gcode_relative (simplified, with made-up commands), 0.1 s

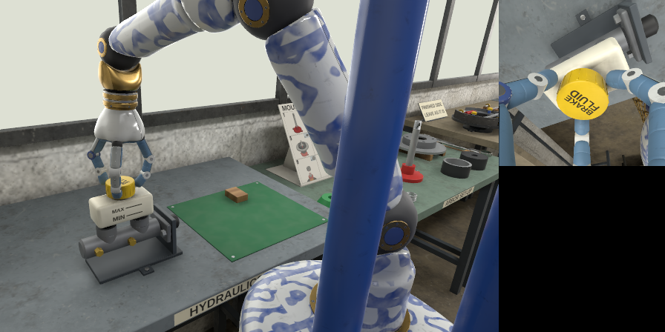R 400 328 999, -3 7 -100, -70 -71 -4, 59, tips 0 -36 146, 31 19 146, -35 20 147. Camera -314 388 1315, 84 -39 -37, -40 -91 5

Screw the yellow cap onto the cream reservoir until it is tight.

G91 G1 X0.4 Y0.3 Z-0.1 A0.1 B-0.7 C11.8 S66.5
M100 (index) -1.2 0.1 0.0
M100 (middle) 1.0 -0.9 -0.2
